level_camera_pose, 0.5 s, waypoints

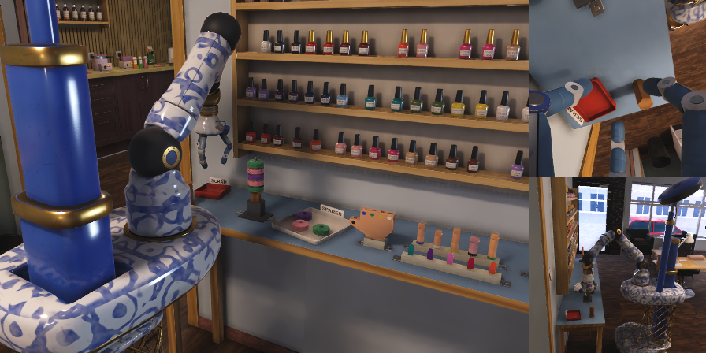R -173 404 1423, 0 100 -1, -98 0 -18, 64, tips 0 -40 147, 35 20 147, -35 20 146. Base. Camera 563, 0 31 95, 100 0 0
R457601606500600499402500482064t500500500i500500500m500500500 B500500500

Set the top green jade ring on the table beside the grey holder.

R488584590500600499402500482065
